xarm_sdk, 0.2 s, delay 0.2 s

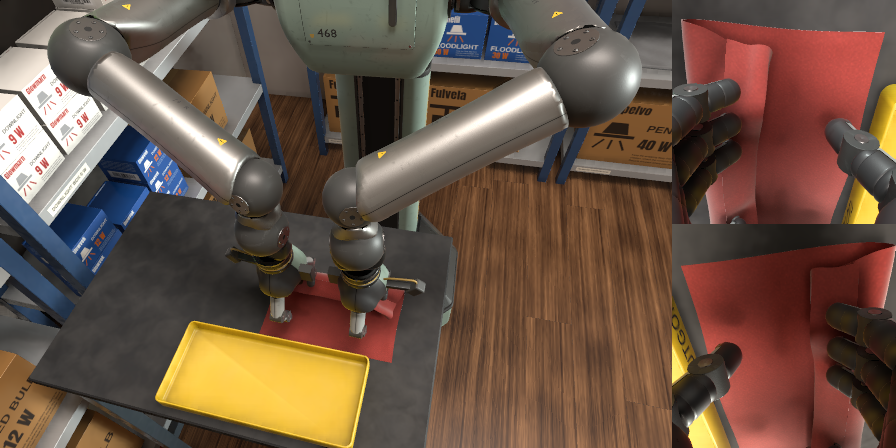R 503 -63 53, -9 0 -100, -99 5 9, 55, tips 0 -37 145, 23 35 147, 0 36 146, -23 36 147. L 507 74 55, -8 0 -100, 100 -5 -8, 54, tips 0 36 145, 23 -36 147, 0 -35 147, -23 -36 147. Base. Camera 877 170 796, -58 -20 -79, -23 97 -8
right.set_servo_cartesian([503.2, -62.8, 52.9, 174.6, 0.0, -92.6])
right.set_gripper_position(372)
right.move_thumb(0.0, -37.1, 145.3)
right.move_index(23.0, 34.7, 147.0)
right.move_middle(0.0, 35.8, 146.5)
right.move_ring(-23.0, 35.9, 146.8)
left.set_servo_cartesian([507.3, 74.5, 55.2, -175.4, 0.0, 87.4])
left.set_gripper_position(366)
left.move_thumb(0.0, 36.5, 145.3)
left.move_index(23.0, -35.6, 146.5)
left.move_middle(0.0, -35.5, 146.6)
left.move_ring(-23.0, -35.9, 147.0)
base.move(0.0, 0.0, 0.0)

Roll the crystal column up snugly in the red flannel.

right.set_servo_cartesian([452.3, -55.4, 58.7, 191.4, 3.1, -92.2])
right.set_gripper_position(370)
right.move_thumb(0.0, -37.4, 145.5)
right.move_index(23.0, 35.0, 147.0)
right.move_middle(0.0, 35.8, 146.1)
right.move_ring(-23.0, 35.7, 146.9)
left.set_servo_cartesian([456.3, 68.2, 60.0, -192.2, 3.3, 87.0])
left.set_gripper_position(365)
left.move_thumb(0.0, 35.8, 144.5)
left.move_index(23.0, -35.2, 147.1)
left.move_middle(0.0, -35.2, 146.5)
left.move_ring(-23.0, -35.7, 147.0)
base.move(0.2, -0.2, 0.0)
